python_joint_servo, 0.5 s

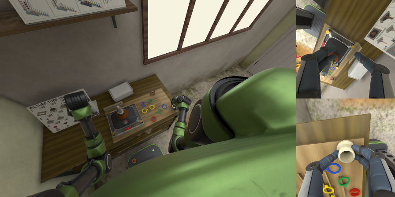R joints 45 -7 97 30 -62 128, 388 -457 841, 0 0 -100, -100 1 0, 26, tips 0 -22 144, 12 22 147, -12 21 147. L joints -10 10 128 -23 -103 -156, 499 189 1124, 0 0 -100, 90 43 0, 46, tips 0 31 145, 12 -31 147, -12 -31 146. Torso joints 739. Base. Camera 95 -31 1730, 47 -23 -85, -43 -90 0
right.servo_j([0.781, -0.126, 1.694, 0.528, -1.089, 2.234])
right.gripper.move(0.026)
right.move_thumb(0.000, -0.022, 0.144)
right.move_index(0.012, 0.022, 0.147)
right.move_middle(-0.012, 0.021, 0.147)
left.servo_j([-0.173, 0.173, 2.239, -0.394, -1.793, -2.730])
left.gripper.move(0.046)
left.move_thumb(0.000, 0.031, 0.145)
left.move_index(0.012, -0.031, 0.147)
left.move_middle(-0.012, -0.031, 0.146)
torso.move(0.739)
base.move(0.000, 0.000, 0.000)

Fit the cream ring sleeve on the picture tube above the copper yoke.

right.servo_j([0.701, -0.173, 1.902, 0.503, -1.240, 2.301])
right.gripper.move(0.011)
right.move_thumb(0.000, 0.003, 0.133)
right.move_index(0.012, 0.001, 0.139)
right.move_middle(-0.012, -0.001, 0.138)
left.move_thumb(0.000, 0.032, 0.145)
